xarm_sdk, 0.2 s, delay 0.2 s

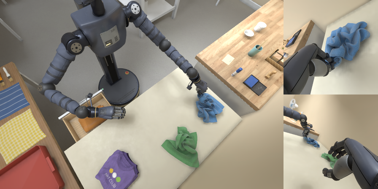R 524 -235 1002, 32 57 -75, 54 54 64, 44, tips 15 17 124, 21 76 125, 4 77 126, -12 77 121, -27 79 109. L 750 340 865, 11 5 -99, -90 -41 -13, 0, tips 14 -47 123, 22 -53 126, 3 -44 123, -13 -47 122, -28 -49 110. Base. Camera 780 -290 1839, -29 26 -92, 63 77 2
right.set_servo_cartesian([524.2, -235.4, 1002.4, 139.4, -7.8, 141.7])
right.set_gripper_position(389)
right.move_thumb(15.4, 17.4, 124.3)
right.move_index(20.9, 76.1, 125.1)
right.move_middle(4.0, 76.5, 125.5)
right.move_ring(-12.4, 76.9, 121.5)
right.move_little(-27.2, 78.9, 109.4)
left.set_servo_cartesian([750.1, 340.2, 864.5, -172.8, 0.1, -65.5])
left.set_gripper_position(0)
left.move_thumb(14.2, -47.4, 123.0)
left.move_index(22.0, -53.1, 126.4)
left.move_middle(3.3, -44.0, 122.5)
left.move_ring(-12.7, -46.8, 121.9)
left.move_little(-27.6, -48.5, 109.5)
base.move(0.0, 0.0, 0.0)

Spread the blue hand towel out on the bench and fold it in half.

right.set_servo_cartesian([524.2, -235.4, 1002.2, 139.4, -7.8, 141.7])
right.move_thumb(15.5, 17.1, 124.3)
right.move_index(20.9, 75.9, 125.9)
right.move_middle(4.1, 76.7, 125.6)
right.move_ring(-12.4, 76.7, 121.5)
right.move_little(-27.2, 78.8, 109.4)
left.set_servo_cartesian([751.6, 338.3, 886.0, -171.2, -0.1, -67.0])
left.move_thumb(20.4, -78.8, 103.9)
left.move_index(18.8, -30.0, 115.3)
left.move_middle(4.9, -39.0, 119.2)
left.move_ring(-12.7, -47.1, 121.9)
